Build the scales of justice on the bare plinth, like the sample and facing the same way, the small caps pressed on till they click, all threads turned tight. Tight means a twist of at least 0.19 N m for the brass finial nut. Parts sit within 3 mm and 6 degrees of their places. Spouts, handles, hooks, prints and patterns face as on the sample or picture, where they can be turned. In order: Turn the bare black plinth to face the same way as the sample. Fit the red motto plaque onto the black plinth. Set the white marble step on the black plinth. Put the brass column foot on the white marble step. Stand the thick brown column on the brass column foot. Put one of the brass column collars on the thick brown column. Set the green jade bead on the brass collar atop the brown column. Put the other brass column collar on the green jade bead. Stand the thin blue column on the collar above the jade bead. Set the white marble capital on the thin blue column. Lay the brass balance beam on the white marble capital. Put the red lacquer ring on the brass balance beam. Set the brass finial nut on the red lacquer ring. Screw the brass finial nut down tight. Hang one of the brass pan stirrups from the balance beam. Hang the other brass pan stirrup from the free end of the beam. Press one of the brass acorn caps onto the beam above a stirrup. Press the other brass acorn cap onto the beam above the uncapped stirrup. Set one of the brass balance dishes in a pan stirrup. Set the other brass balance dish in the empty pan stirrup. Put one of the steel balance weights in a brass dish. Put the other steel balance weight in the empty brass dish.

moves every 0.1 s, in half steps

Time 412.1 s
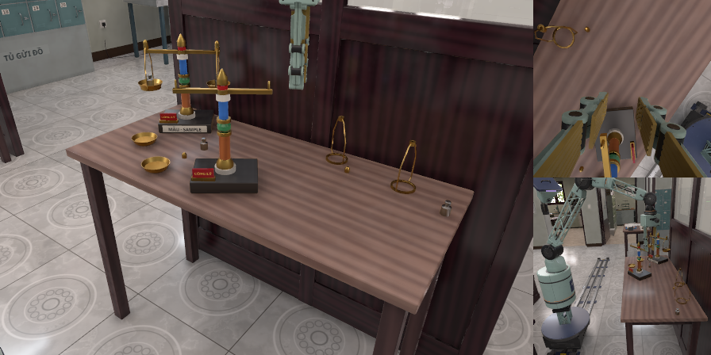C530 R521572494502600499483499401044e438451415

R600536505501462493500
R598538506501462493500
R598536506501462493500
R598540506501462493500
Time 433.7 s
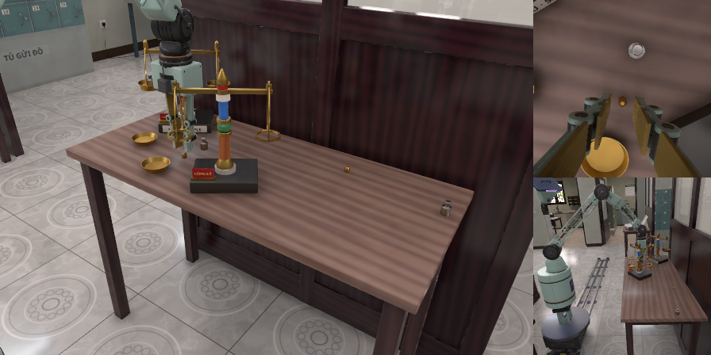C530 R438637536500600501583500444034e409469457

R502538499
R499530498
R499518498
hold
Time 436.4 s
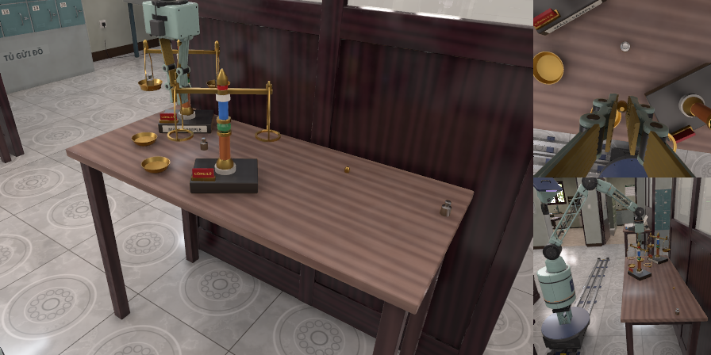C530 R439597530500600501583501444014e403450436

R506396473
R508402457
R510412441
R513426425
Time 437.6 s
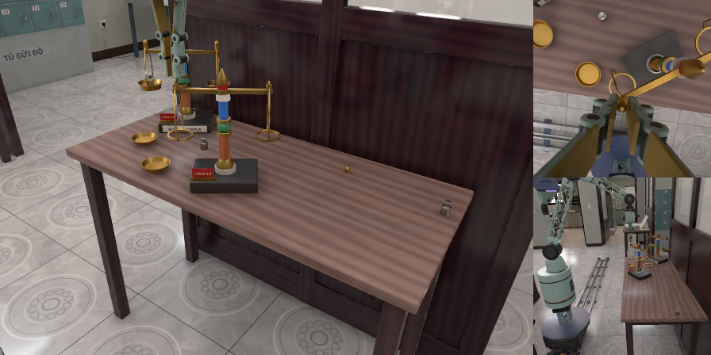C530 R444570502500600500583500444014e398432407

hold
hold
R500502500
R500506500
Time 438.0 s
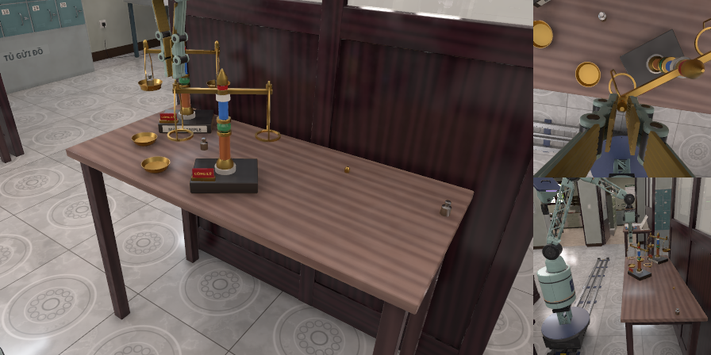C530 R444570502500600500583500444014e398432407

R500510500
R500510500
R500510500
R500510500
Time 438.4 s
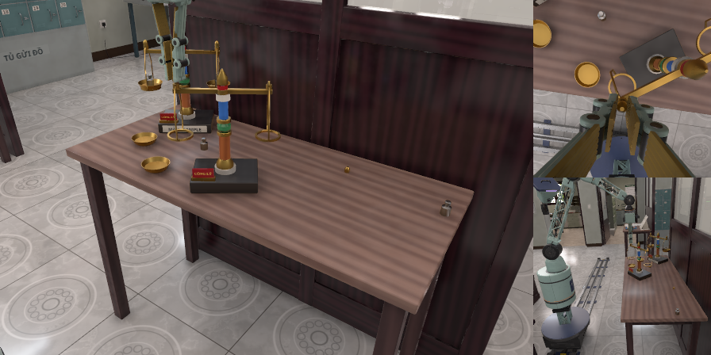C530 R444573502500600500583500444014e398433407

hold
hold
hold
R500504500
R500508500
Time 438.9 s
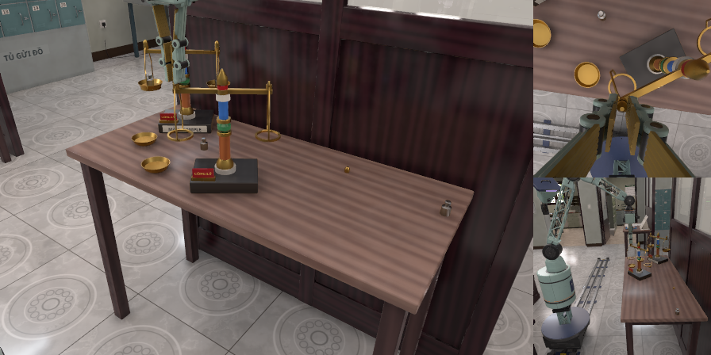C530 R444573502500600500583500444014e398433408

R500512500
R500516500
R500520500
R500520500
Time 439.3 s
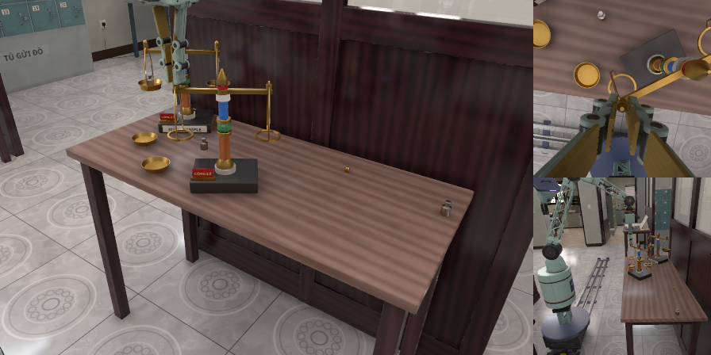C530 R444574502500600501583500444014e398433408

R500522500
hold
hold
R500512500
R500504500
R500500500
R500496500
hold
hold
R500500500
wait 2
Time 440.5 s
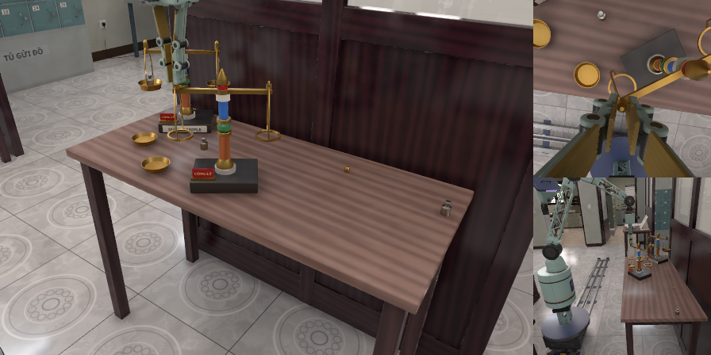C530 R444574502500600501583500444014e398433408

hold
R500500500500500500517
hold
hold
hold
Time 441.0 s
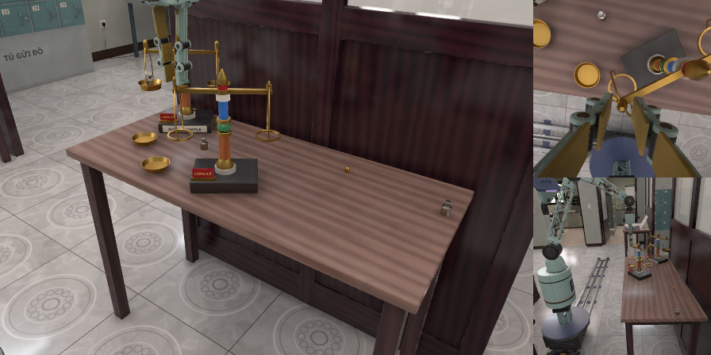C530 R444574502500600501583500444031e398433408

hold
hold
R510492513500500500504
R522482530
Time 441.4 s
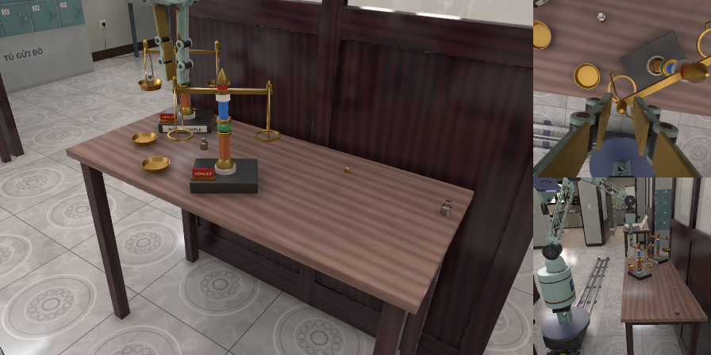C530 R445572503500600501583500444031e399433408

R539478551
R554484564
R573508564
R586532553
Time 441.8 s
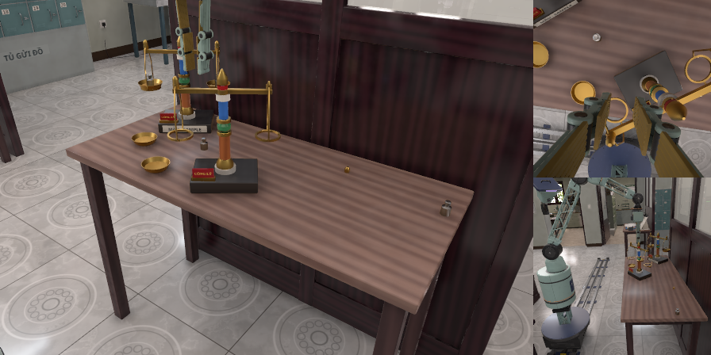C530 R458571515499600500583500444035e406439418

R592548543
R595556538
R593558534
R595558533
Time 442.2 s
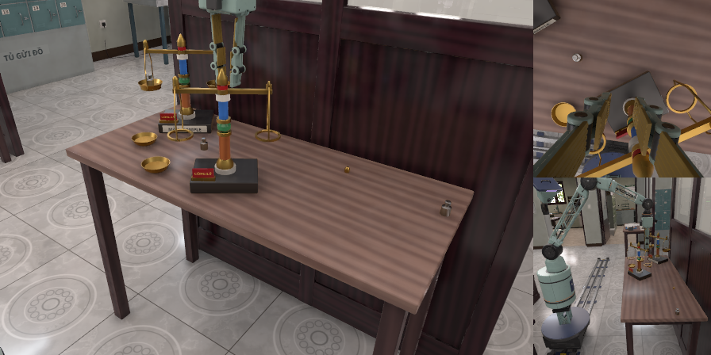C530 R477582523498600499583501444035e419451430

R596558531
R596560526
R598560521
R598560517
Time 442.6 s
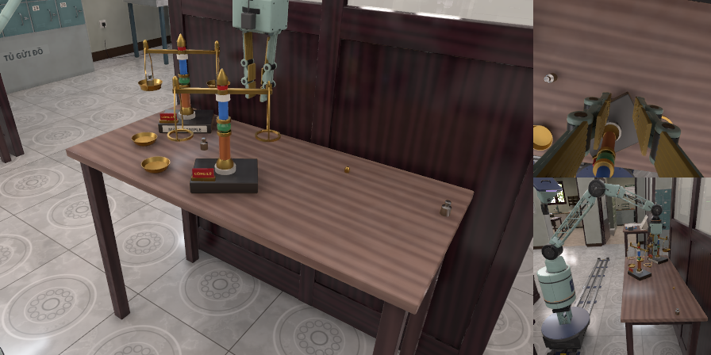C530 R497594528498600499583501444035e433464439

R600560510
R599560503
R601560498
R600562494
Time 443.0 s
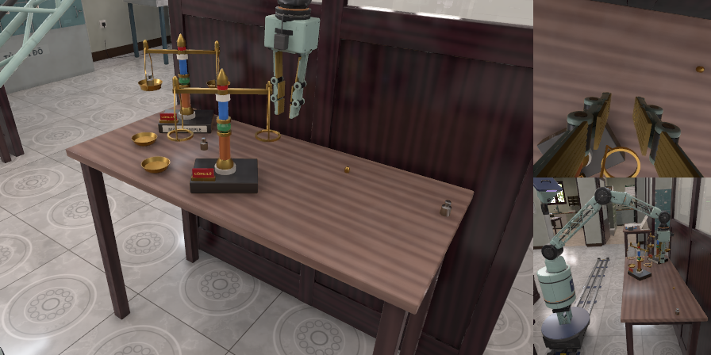C530 R517606529498600500583501444035e447477443

R598560486
R598560480
R598558475
R597558474
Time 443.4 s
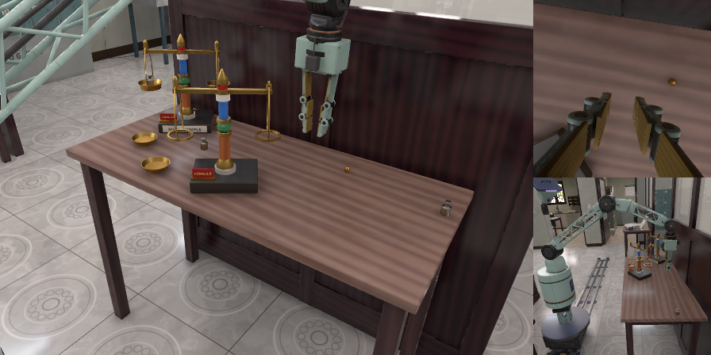C530 R538618525498600500583501444035e461491445

R597558474
R597558474
R587558476
R573554477
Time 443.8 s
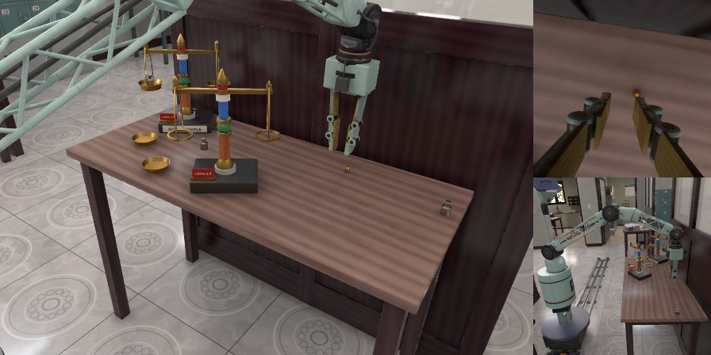C530 R554628520498600500583502444035e474506444

R546548487
R524540494
R506522499
hold
